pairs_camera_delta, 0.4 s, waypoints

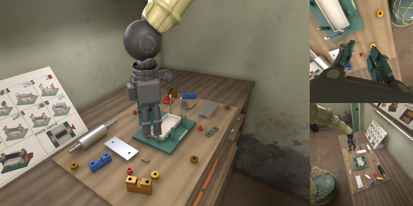R -15 62 519, 5 87 49, 25 46 -85, 45. Base. Camera 464, -5 -87 -48

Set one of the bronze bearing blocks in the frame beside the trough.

position x=-26 y=+60 z=-63 rotation rx=+0.9 ry=+19.4 rz=+11.0 grip=-10 | base forward=+0 left=+0 turn_left=+0.0
